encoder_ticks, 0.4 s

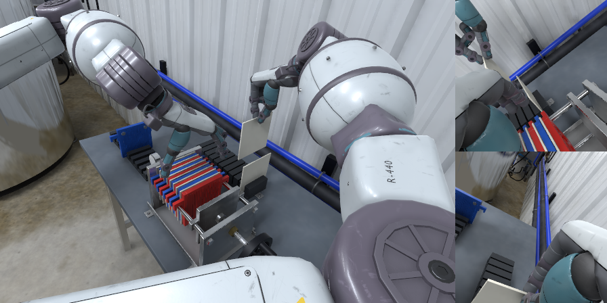R joints 139 38 -91 83 124 -64 -37, 824 -56 279, 1 9 -100, 20 98 9, 0, tips 21 49 153, 25 67 155, 9 54 79. L joints 141 31 -90 129 67 -88 91, 606 -57 215, 2 0 -100, -99 14 -2, 119, tips 21 20 148, 30 -135 150, 6 -137 151. Torso joints 281. Base. Camera 323 -443 605, 57 57 -59, 74 -66 9
3632,2479,1018,2989,3454,1321,1627,0,21,49,153,25,67,155,9,54,79,3656,2396,1026,3510,2809,1045,3083,119,21,20,148,30,-135,150,6,-137,151,281,0,0,2048

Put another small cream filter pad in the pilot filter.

3651,2524,1047,3049,3481,1283,1619,0,23,59,149,26,57,151,9,55,79,3657,2555,1030,3571,2821,1080,2992,119,21,21,148,30,-135,150,6,-136,151,280,0,0,2048
